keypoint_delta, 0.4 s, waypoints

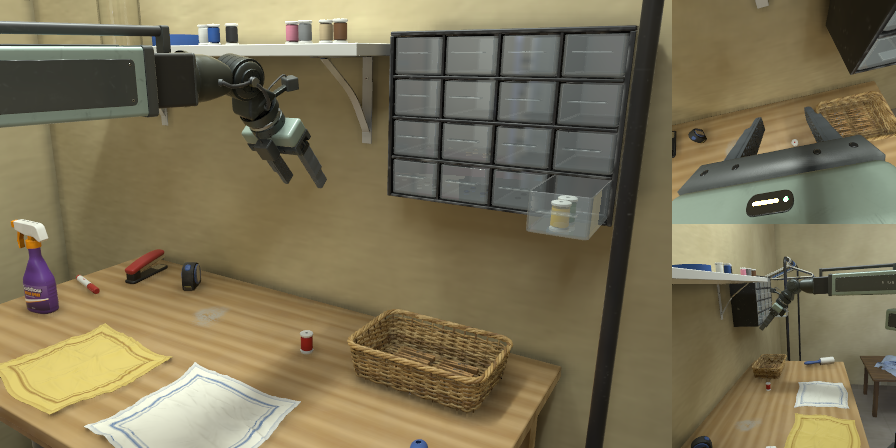R -65 231 1135, 37 76 54, 83 -1 -55, 70. Camera 1363, 0 27 96, 100 0 0

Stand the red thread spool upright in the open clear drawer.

R499598498502496504502496504
